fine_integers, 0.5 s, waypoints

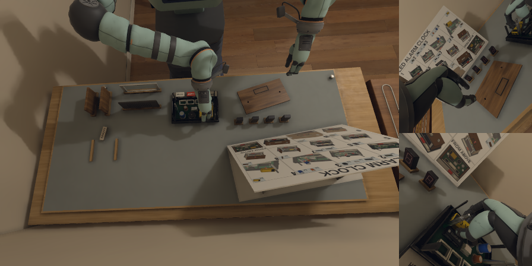R 562 50 43, 0 -3 -100, 100 -2 0, 20, tips 12 24 104, 17 57 105, 3 57 104. L 465 325 135, 0 -1 -100, -100 9 -1, 9, tips 13 -24 104, 13 -54 105, 5 -36 62. Base. Camera 813 46 682, -27 -3 -96, 5 100 -5
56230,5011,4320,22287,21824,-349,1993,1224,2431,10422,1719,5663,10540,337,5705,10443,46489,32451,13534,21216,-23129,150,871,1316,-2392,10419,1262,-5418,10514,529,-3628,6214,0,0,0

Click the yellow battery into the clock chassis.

56276,4996,4806,22286,21837,-393,525,1497,5055,9351,1705,3909,9965,373,4714,10089,46573,32440,13506,21217,-23129,123,803,1297,-2432,10417,1252,-5393,10511,519,-3637,6234,-16,-6,-1
